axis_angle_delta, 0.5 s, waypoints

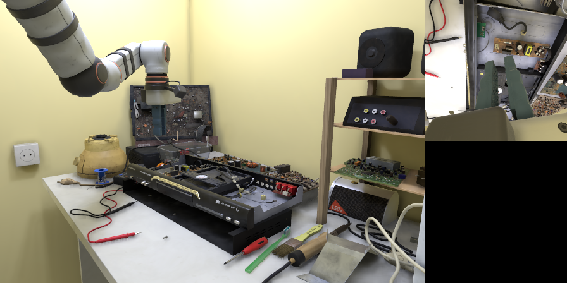R 491 -256 929, 0 0 -100, 97 -23 0, 13. Camera -353 -533 1070, 97 14 -19, 15 -99 0

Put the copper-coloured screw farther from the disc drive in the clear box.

position: 0.0 -0.1 -11.1
